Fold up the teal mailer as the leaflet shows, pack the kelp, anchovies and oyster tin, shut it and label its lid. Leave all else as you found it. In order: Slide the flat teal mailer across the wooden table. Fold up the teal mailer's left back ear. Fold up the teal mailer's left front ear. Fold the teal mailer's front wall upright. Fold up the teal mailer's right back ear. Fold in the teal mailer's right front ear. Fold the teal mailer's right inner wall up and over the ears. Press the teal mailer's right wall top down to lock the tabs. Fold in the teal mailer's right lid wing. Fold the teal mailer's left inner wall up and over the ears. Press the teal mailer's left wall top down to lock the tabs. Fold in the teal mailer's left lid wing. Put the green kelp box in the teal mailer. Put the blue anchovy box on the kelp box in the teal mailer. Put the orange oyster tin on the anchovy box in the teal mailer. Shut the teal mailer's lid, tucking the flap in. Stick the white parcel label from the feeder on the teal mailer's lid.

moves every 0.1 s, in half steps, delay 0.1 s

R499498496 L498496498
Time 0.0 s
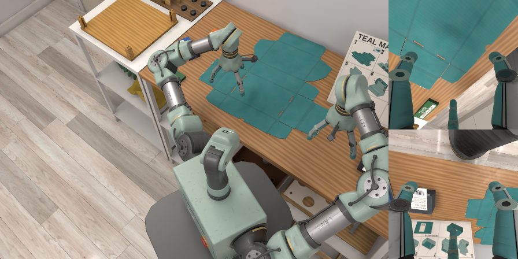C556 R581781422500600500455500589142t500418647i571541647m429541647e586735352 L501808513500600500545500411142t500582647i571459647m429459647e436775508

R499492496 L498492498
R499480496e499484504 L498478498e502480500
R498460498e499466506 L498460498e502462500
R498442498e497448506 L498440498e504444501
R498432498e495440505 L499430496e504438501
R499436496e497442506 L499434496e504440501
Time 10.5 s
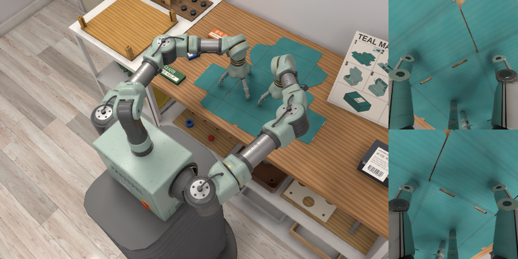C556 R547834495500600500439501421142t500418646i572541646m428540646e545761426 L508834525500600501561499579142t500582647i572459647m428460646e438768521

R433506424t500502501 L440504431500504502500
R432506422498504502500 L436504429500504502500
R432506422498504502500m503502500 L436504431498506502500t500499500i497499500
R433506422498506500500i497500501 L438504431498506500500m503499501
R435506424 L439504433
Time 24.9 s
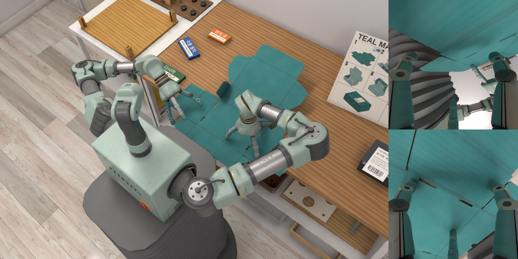C556 R513834456500600500435500424142t500417646i571541646m428541646e557758404 L452827488550561439573507568142t500582647i571459647m430459647e352791520

Rt500505503
Ri487493505 L507500495
Rt500506502 L524502482
Rm506492503 L539500469
L544486464
Rt500505502 L541468467
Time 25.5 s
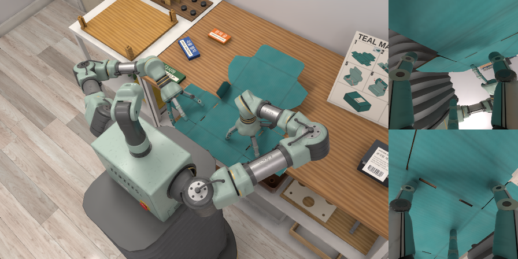C556 R513834456500600500435500424142t500418647i571541646m429541646e557758404 L454828486550561439573507567142t500582647i571459647m430459647e355792521

L532448473
Ri486493505 L529434475
L529430475i495501502
L534434470i495502502
L544444464i495502502
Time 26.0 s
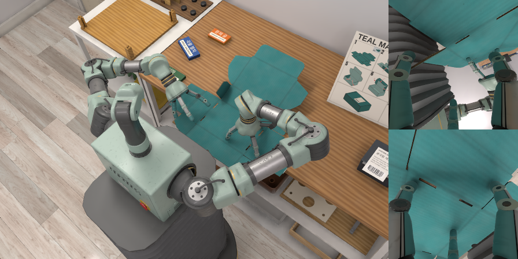C556 R513834456500600500435500424142t500418647i571541646m429541646e557758404 L460819481550562439574507567142t500582647i573458645m430459647e362793524

L549456458
L556472454
L558488450e579510515
L558506450i496501502
L556522452
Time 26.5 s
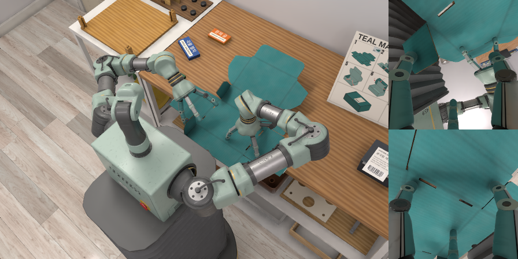C556 R513834456500600500435500424142t500418647i571541646m429541646e557758404 L470811473550562439574507567142t500582647i572459646m430459647e376793527

Rm507491504 L551538457
L541546465
L527538477
Ri485493506
Li500501500
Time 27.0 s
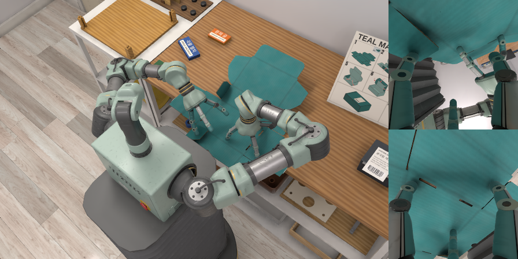C556 R513834456500600500435500424142t500418647i571541646m429541647e557758404 L479817465550562439574507567142t500582647i569459648m430459647e387798527

hold
L502500498i501500499
Ri485493505
Li502500499
hold
Ri486493504 Li502500499
L502500500i503500499
hold
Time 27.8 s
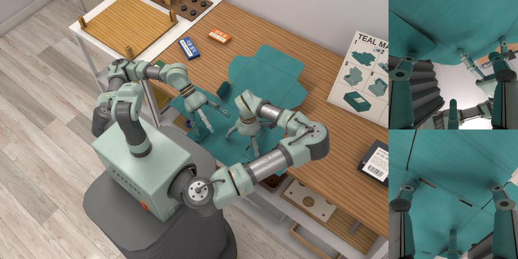C556 R513834456500600500435500424142t500418647i571541647m428541647e557758405 L479819465550562439573507568142t500582647i569459647m430459647e388799527

hold
Rm508491503 L502500498
Li502500500
Rt500504502
hold
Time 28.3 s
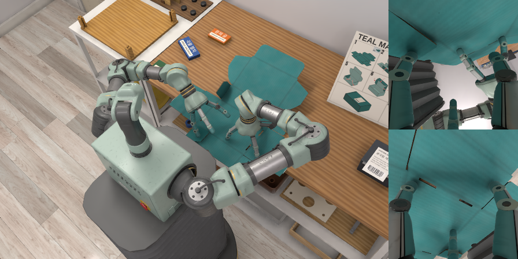C556 R513834456500600500435500424142t500418647i571541646m429541646e557758404 L479819465550562439573507568142t500582647i571459646m430459647e388799527

Rm508492504
Rt500504501 L495476503i502499499
L486442510
L468410518502500492500i501499499
Rm509492504 L451394521503502482500
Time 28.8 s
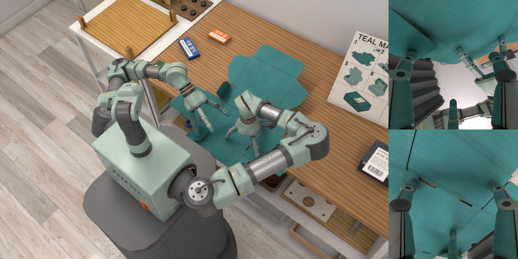C556 R513834456500600500435500424142t500418647i571541646m428541646e557758404 L479816465550562439573507568142t500582647i572459646m430459647e387798527

Ri485493505 L435402522504504470500i499500500
Rm509492505 L423420522506506460500
L416448523507506454500i499501501
L414472522507506451500
L419500521507504452500
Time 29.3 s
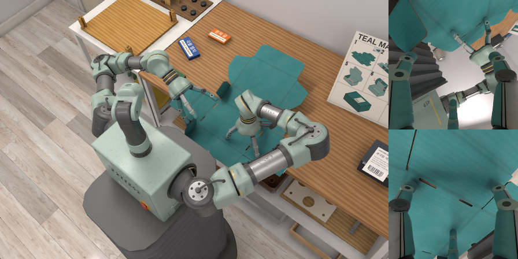C556 R513834456500600500435500424142t500418646i571541646m429541647e557758404 L467799470560553440575491566142t500582647i572459646m429459647e369791526

L429526519508504457500
L446560516507504465500
Rm509492503 L466596510507504475500
L483622505505502483500
Rt500505502i485494505 L494634499505502487500
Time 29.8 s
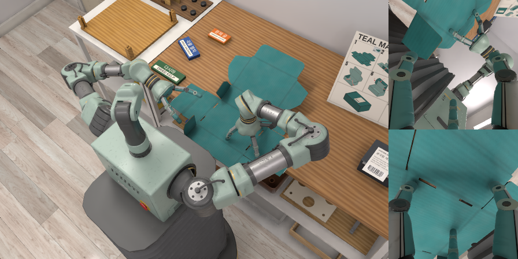C556 R513834456500600500435500424142t500417646i571541646m429541647e557758404 L454804474571537440571468563142t500582647i571459647m429459647e343789515

L513620486
L532590470503500494500
L551556455
L562526445
Ri484494505 L555500449500498502500
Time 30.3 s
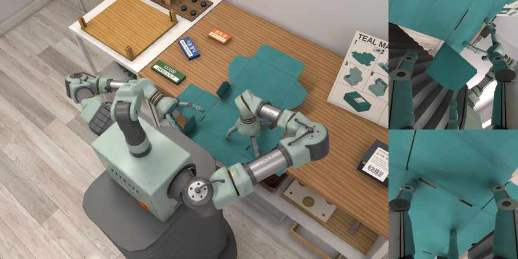C556 R513834456500600500435500424142t500418646i571541646m429541646e557758404 L456826471573534440569462562142t500582647i571459647m430459647e344800511

L538478462495496505500e543516518
L520466481488490512500
L511460498478482518500
L510460510473476523500
L511460518469472525500i497500501
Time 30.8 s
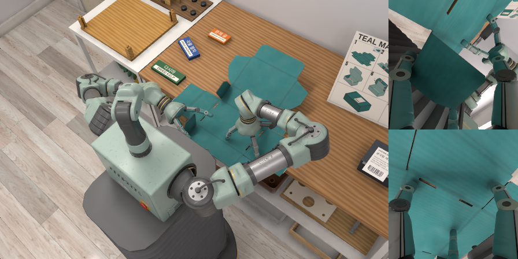C556 R513834456500600500435500424142t500418647i571541646m429541646e557758404 L464823465574534442568468566142t500582647i573459646m429459647e352804514

L514460525468470527500i495500501
L515460529468470528500
L520462534471470533500i492500503
L523464537477470536500i491500504
L528468536482472541500i490501504
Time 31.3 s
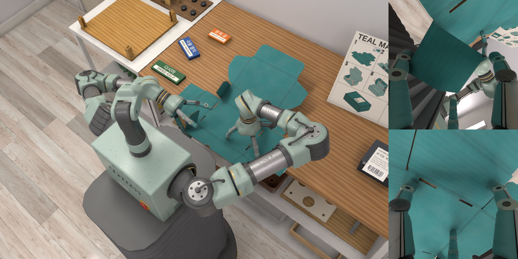C556 R513834456500600500435500424142t500418647i571541646m429541646e557758404 L466817470577537449557495582142t500582647i576458644m429459647e353801516

L530474532489474545500i489501504
Rt500505502 L533482529495476546500i489501504
Rm510491505 L534490523499478549500i489500504
R501524496 L535496521503478549500
L533498519505480550500i490501504
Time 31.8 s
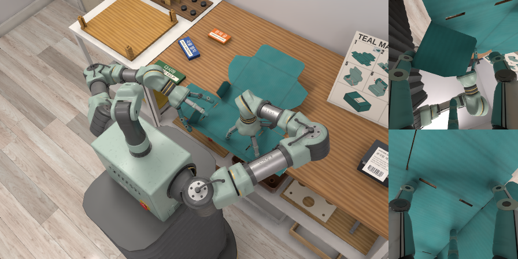C556 R513834457500600500435500424142t500418647i571541646m429541646e557758404 L471813476572555458541515590142t500582647i573458646m430459647e364798523

Rm510492504 L531502520507480550500
Ri485493505m510493504 L526506521507480548500i494504503
L524508523505476548500
L520510522505474546500i494505503
Rm511494504 L518512522508472544500i495506503
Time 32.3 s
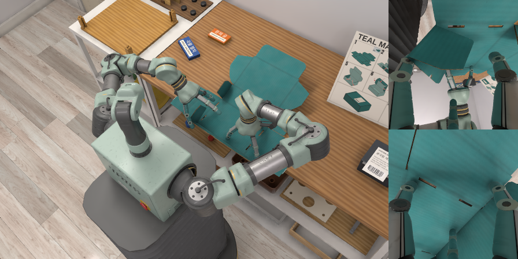C556 R513834456500600500434500425142t500417646i570541647m428540647e557758404 L475815480555577468522523595142t500582647i569455647m430459647e384792529

L514512521508472544500
L512514523508470544500i495507502
L510514524508470544500i495508503
Rm511495503 L508514522511470541500i495508502
Ri486493505 L506514522515470538500
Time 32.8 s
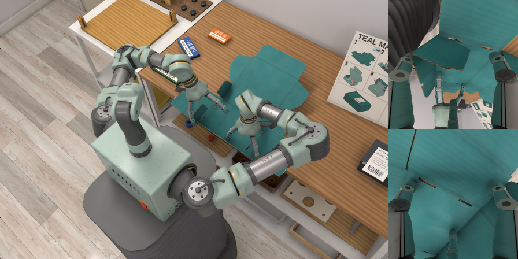C556 R513834456500600500434500425142t500417646i571541647m429540647e557758404 L477818484535592480497522597142t500582647i570457647m430459647e399783531

L504512519522470533500i495507503
Rm511495504 L501510515530472526500
L500508510535474519500i495506503
Rm511496504 L499512506536476515500
L496524499531480510500
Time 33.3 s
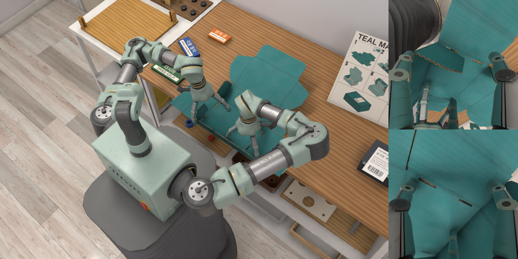C556 R513834457500600500434500425142t500417647i571541647m429540646e557758405 L477820488516599498474506596142t500582647i573460646m429459647e412775530

L493538495519488508500i492504504
L490550488
L489558486i493502503
Rm511496505 L490550488500500502500i494501502
Li496500501
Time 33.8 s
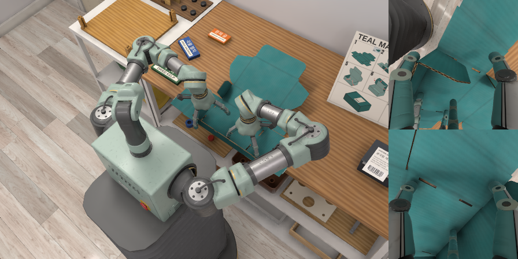C556 R513834457500600500434500425142t500418647i571541647m429540646e557758405 L475827487511599512466492594142t500582647i569462648m429459647e419774529

L497518495i497500501
Li498499501
Rm511497504 L500506500i499499500
Li500499500
hold
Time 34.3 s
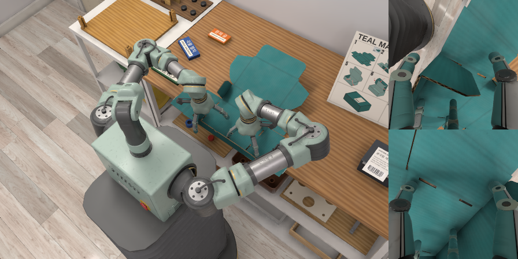C556 R513834457500600500434500425142t500418647i571541647m429540647e557758404 L474831486510599512466492594142t500582647i568460648m430459647e419777528

Rm511497503 L502506502497500504500i501500500
L504510503490502510500
L503514505483504515500
Ri486493505 L503516505480504519500
L503520505483504515500
Rm511497503 L501524504
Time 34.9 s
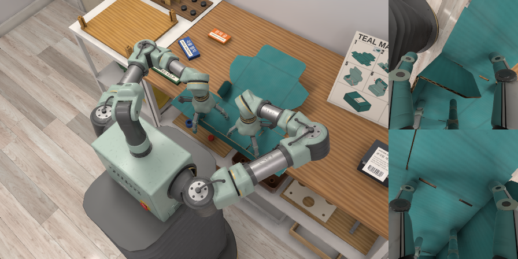C556 R513834457500600500434500425142t500418647i571541647m429541647e557758405 L474832486504600505467497595142t500582647i571459647m429459647e418778528

L502528502
L500528502
R503500496501504504500m511497504 L500524500
R506462499502510511500
R514434503503518517500t500505502 L500522502t500499500
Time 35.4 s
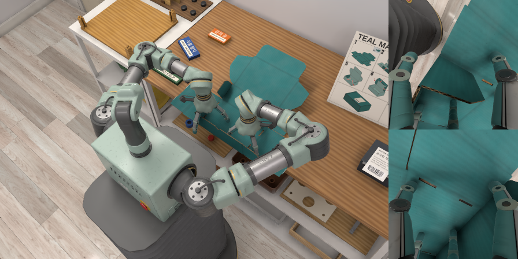C556 R513834456500600500434500425142t500418647i571540647m430541647e557758405 L474834486501600501468499595142t500583647i571459647m429459647e418780528

R521420508504526523500t500502501i492496503m502499501 L500522502i499501500
R529428508503532527500t500497499i507504498m493502498
R535444507500536531500t500496498i512506496m491503497
R544456506500538533500 Lm499501500
R548462507500540533500i506503497m496501498 Lt500498501
